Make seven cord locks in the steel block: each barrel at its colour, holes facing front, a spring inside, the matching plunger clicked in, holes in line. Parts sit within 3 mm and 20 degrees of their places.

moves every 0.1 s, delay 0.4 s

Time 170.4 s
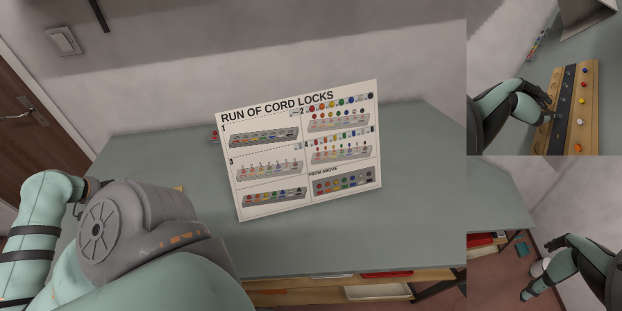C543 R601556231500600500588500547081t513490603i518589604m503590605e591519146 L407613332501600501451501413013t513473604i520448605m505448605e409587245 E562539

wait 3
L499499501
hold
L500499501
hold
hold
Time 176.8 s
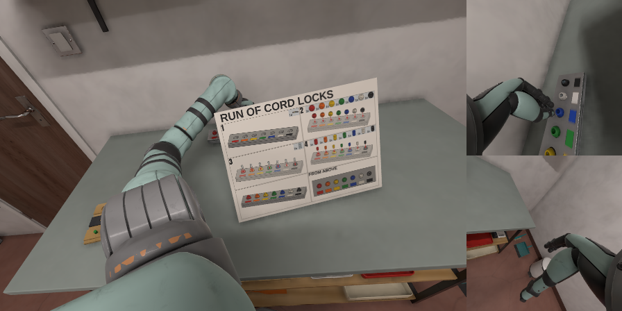C543 R600556230500600500588500547081t513490603i518589604m503590605e590518145 L497609418500600500437500422000t513468605i520456606m506453605e440582343 E562539

L500506499
L500506499
L500505498500501500500
L499502498t501499500
L499499499500500500500
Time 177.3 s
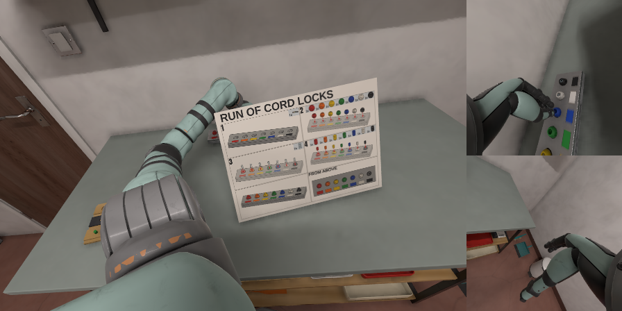C543 R600556230500600500588500547081t513490603i518589604m503590605e590518145 L497612418500600500437500422000t513468605i520456606m506453605e440583342 E562539

hold
Lt500499499
hold
hold
L500498498
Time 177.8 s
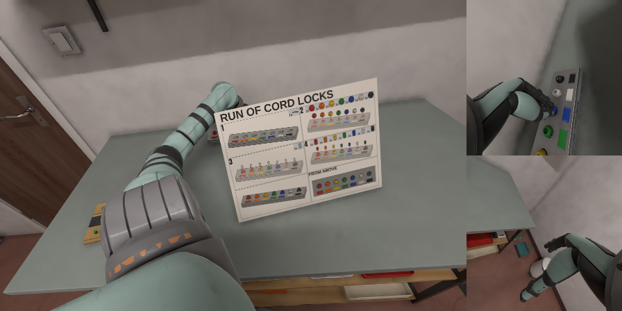C543 R600556230500600500588500547081t513490603i518589604m503590605e590518145 L497615418500600500437500423000t513468605i520456606m506453605e440584342 E562539

L500497497
hold
hold
hold
hold
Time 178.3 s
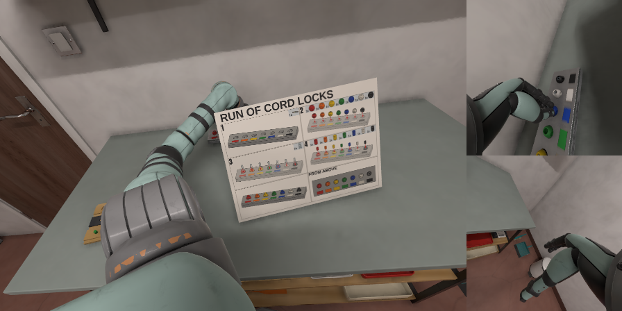C543 R600556230500600500588500547081t513490603i518589604m503590605e590518145 L497615417500600500437500423000t513468604i520456606m506453605e440584341 E562539

Lt500500501
Lt500501500i500499500m500499500
Lt500502500i500498500m500498500
Lt500503499i500497500m500497500
Lt500503500i500496500m500496500
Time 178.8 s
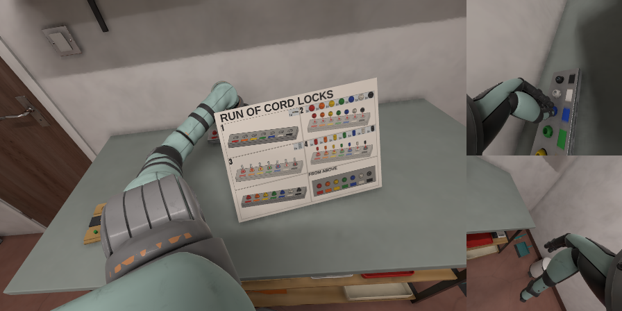C543 R600556230500600500588500547081t513490603i518589604m503590605e590518145 L497614417500600500437500423000t513468604i520456606m506453605e440584341 E562539

Lt500503500i500493500
hold
hold
Lt500501500
L499495499
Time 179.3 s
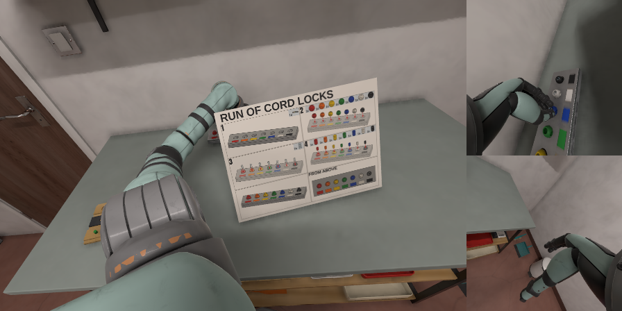C543 R600556230500600500588500547081t513490603i518589604m503590605e590518145 L497614417500600500437500423006t513471604i520454606m506450605e440584341 E562539

L499489499
L495484493
L486483484e484498493
L476486475e474502485
L468492467e465504477
